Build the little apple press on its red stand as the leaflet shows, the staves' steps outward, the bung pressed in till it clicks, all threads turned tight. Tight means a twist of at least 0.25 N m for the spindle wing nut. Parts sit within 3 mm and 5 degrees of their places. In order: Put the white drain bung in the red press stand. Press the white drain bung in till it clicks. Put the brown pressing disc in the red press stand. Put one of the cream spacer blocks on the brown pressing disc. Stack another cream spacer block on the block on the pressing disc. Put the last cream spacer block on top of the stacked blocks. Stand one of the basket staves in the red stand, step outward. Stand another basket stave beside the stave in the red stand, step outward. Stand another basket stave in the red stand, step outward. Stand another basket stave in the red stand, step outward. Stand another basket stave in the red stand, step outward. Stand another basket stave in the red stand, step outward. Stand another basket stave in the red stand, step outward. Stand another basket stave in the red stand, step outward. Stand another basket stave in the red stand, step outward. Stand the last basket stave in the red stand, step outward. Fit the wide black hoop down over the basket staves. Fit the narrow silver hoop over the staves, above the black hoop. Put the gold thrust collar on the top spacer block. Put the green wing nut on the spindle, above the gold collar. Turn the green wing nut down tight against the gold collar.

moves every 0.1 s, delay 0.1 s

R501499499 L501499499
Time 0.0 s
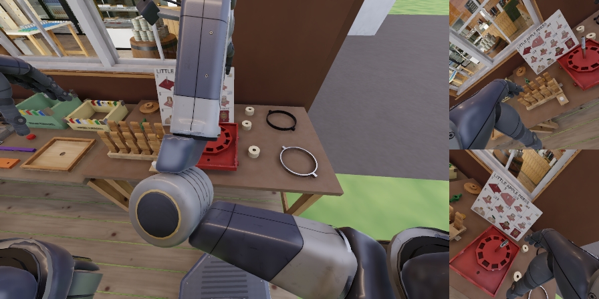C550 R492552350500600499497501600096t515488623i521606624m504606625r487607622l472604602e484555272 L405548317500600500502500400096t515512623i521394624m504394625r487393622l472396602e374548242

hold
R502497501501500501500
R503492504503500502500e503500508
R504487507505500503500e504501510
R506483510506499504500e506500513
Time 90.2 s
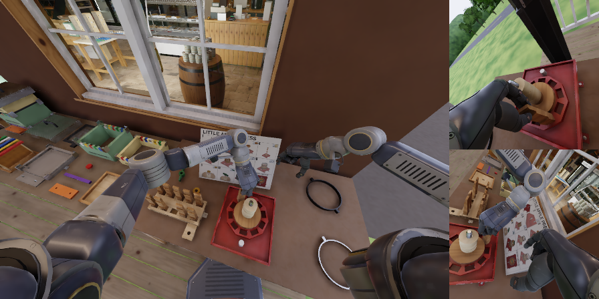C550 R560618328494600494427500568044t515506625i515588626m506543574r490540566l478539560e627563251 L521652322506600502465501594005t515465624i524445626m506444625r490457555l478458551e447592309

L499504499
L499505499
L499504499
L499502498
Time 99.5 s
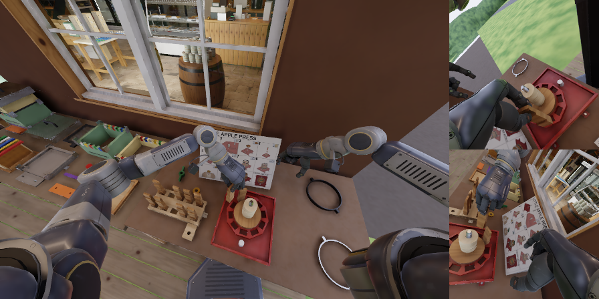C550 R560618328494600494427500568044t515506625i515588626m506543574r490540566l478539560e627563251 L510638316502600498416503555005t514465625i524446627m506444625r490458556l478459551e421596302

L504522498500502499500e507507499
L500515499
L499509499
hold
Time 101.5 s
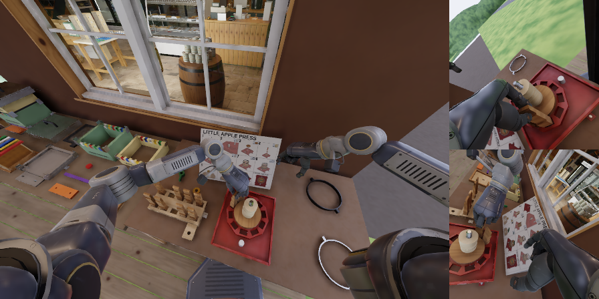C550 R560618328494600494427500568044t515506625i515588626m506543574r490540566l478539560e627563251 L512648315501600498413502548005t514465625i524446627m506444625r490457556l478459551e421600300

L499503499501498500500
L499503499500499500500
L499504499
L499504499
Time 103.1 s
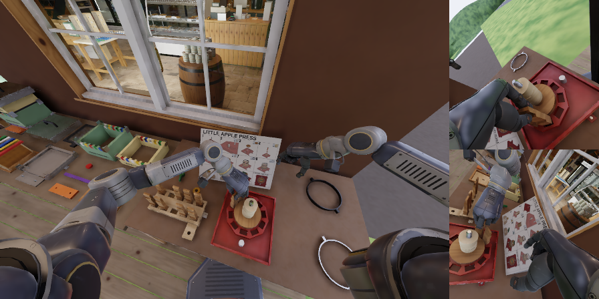C550 R560618328494600494427500568044t515506625i515588626m506543574r490540566l478539560e627563251 L512649315501600498412502547005t514466625i525449626m506444625r490457556l478459551e421601299

L499494499
L499495499
L499496499
hold
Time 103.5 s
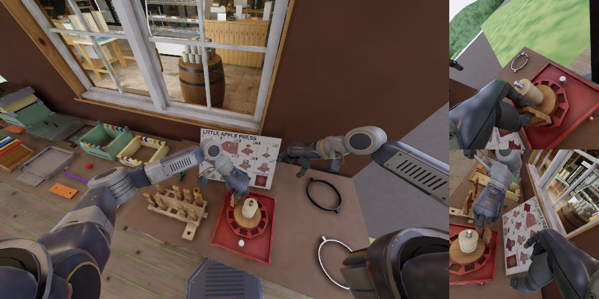C550 R560618328494600494427500568044t515506625i515588626m506543574r490540566l478539560e627563251 L512647315501600498412502547005t514466625i524449626m506444625r490457556l478459551e421600299

hold
hold
L499500499500499500500
L499500499500498501500
L499501499501496502500t505478492
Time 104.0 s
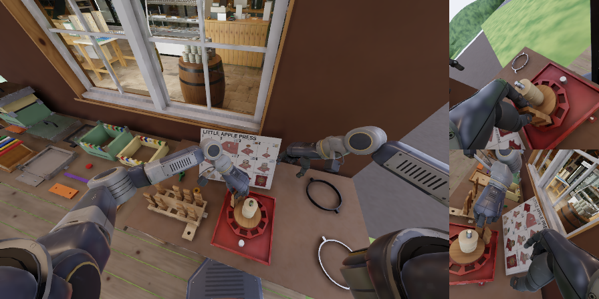C550 R560618328494600494427500568044t515506625i515588626m506543574r490540566l478539560e627563251 L512647315501600498411501545005t514466625i524449626m506444625r490457556l478459551e421600299

L500502498501494502500
L499502498500494501500
L499501499500495501500
L499502499500497501500
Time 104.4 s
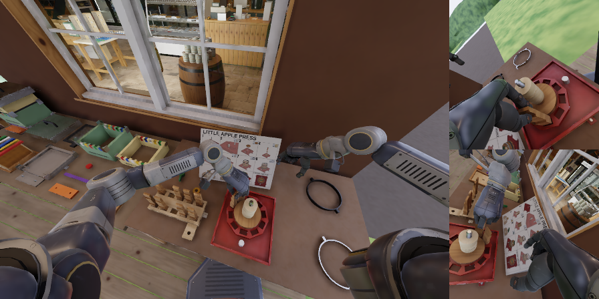C550 R560618328494600494427500568044t515506625i515588626m506543574r490540566l478539560e627563251 L512648315498600499407499538005t514466625i524449626m506444625r490457556l478459551e420601299

L499503499
L499504499
L499504499
L499504499
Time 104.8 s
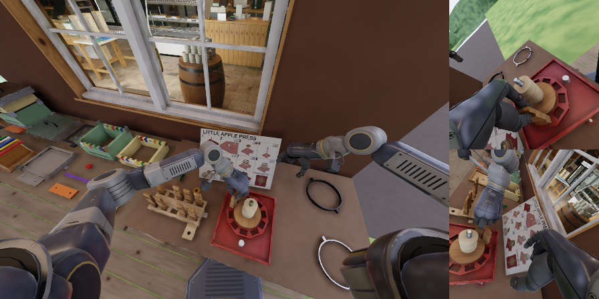C550 R560618328494600494427500568044t515506625i515588626m506543574r490540566l478539560e627563251 L512650315498600499407498537005t514466625i524449626m506444625r490457556l478459551e420601298

L499504499
L499504499t506477492
L499504499
L499504499
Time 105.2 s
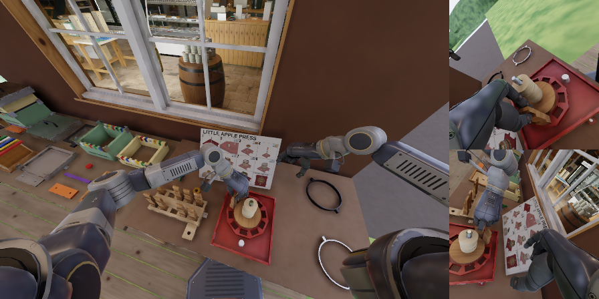C550 R560618328494600494427500568044t515506625i515588626m506543574r490540566l478539560e627563251 L512652315498600498407498537005t514466625i524449626m506444625r490457556l478459551e420602298

L499504499e500499501
L499504498
L499502499
L499501499
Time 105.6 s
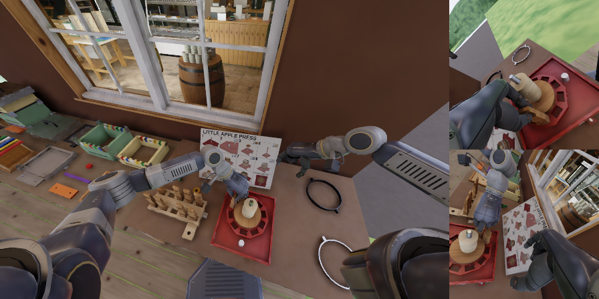C550 R560618328494600494427500568044t515506625i515588626m506543574r490540566l478539560e627563251 L512654315498600499407498537005t514466625i524449626m506444625r490457556l478459551e420602298

hold
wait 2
Rt500499500i501501500m500500502
Rt500494500i503507500m499502516
Rt500488500i505513500m498514537
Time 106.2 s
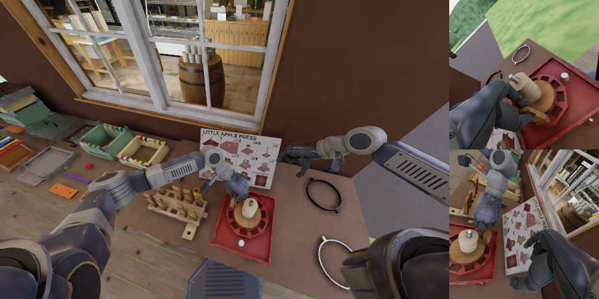C550 R560618328494600494427500568045t515506625i516588626m506543576r490540566l478539560e627563251 L512654315498600499407498537005t514466625i524449626m506444625r490457556l478459551e420602297

Rt500484499i506512500m499545546
Rt500488498i506510498m501558532
Rm502545512
Rm501523500
